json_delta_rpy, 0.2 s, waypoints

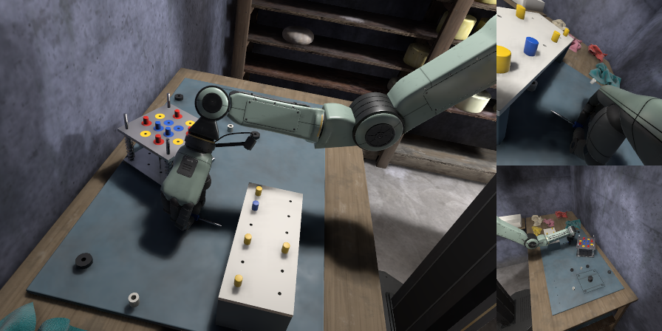R 688 200 898, 0 0 -100, 21 98 0, 0, tips 22 41 128, 25 68 130, 8 53 84, -13 49 74. Base. Camera 547 664 1493, 5 -75 -66, -98 -17 12

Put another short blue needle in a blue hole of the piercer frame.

{"arm": {"position": {"x": -0.9, "y": 0.5, "z": 10.9}, "rotation": {"roll": 0.0, "pitch": 0.1, "yaw": 0.0}, "thumb": {"thumb_x": 0.8, "thumb_y": 3.5, "thumb_z": -1.7}, "index": {"index_x": 0.7, "index_y": -3.5, "index_z": -1.7}, "middle": {"middle_x": 0.0, "middle_y": 0.0, "middle_z": -4.0}, "ring": {"ring_x": 0.0, "ring_y": 1.0, "ring_z": -3.0}}}
